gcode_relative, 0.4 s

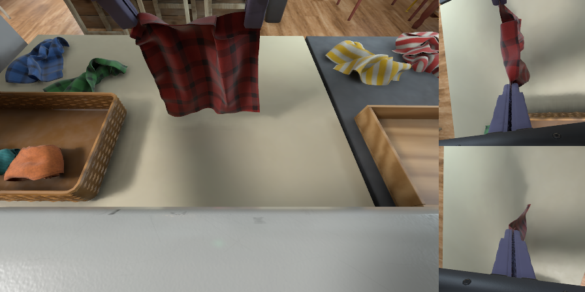R 408 -47 1032, 30 0 -96, -96 1 -30, 2. L 409 128 1031, 29 -26 -92, -96 0 -30, 2. Base. Head 0 60. Camera 136 0 1145, 50 0 -87, 0 -100 0

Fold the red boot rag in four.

T1 G91 G1 X-6.3 Y-6.0 Z2.4 A0.1 B-0.7 C0.0 S0.0
T2 G91 G1 X-7.7 Y-4.9 Z2.3 A0.2 B-0.7 C0.1 S0.0
